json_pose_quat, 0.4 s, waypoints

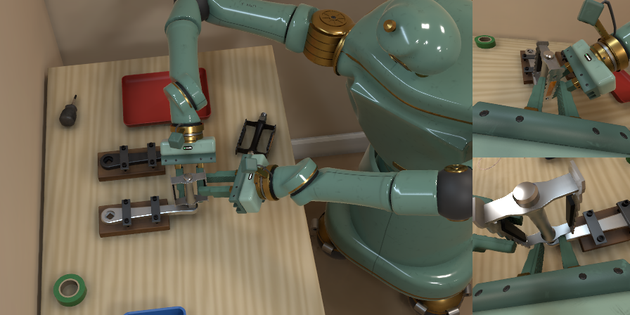R 615 -268 844, 52 45 -72, 66 -75 1, 27. L 599 -233 902, 37 -85 -37, -91 -40 0, 22. Camera 1229 377 2216, -44 -38 -81, -62 78 -2
{"right": {"position": [0.615, -0.268, 0.844], "rotation": [0.129, -0.867, -0.328, -0.352], "gripper": 0.027}, "left": {"position": [0.599, -0.233, 0.902], "rotation": [0.307, 0.695, -0.452, 0.468], "gripper": 0.022}}

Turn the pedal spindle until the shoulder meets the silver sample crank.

{"right": {"position": [0.617, -0.265, 0.844], "rotation": [0.120, -0.876, -0.305, -0.354], "gripper": 0.015}, "left": {"position": [0.601, -0.231, 0.902], "rotation": [0.314, 0.688, -0.463, 0.462], "gripper": 0.020}}
